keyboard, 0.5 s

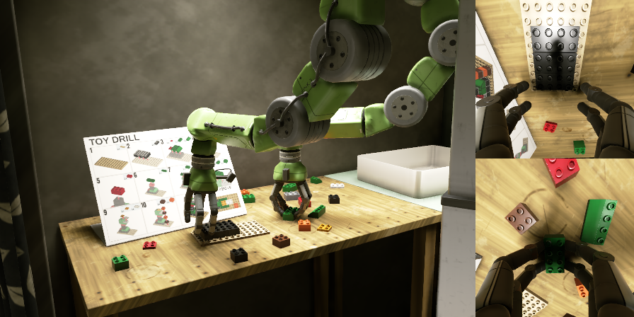R 140 404 1201, 0 100 0, 92 0 -39, 25, tips 19 -21 145, 18 21 146, -18 21 145, -18 -21 145. L -114 382 1060, -11 99 -3, 35 2 -94, 81, tips 18 48 146, 18 -49 146, -18 -47 146, -18 47 146. Base. Camera 427, -1 20 98, 100 4 0

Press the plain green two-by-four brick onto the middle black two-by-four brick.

R> a27 r42 s16 q6 x14 L> a29 r27 s15 e24 l1 x1
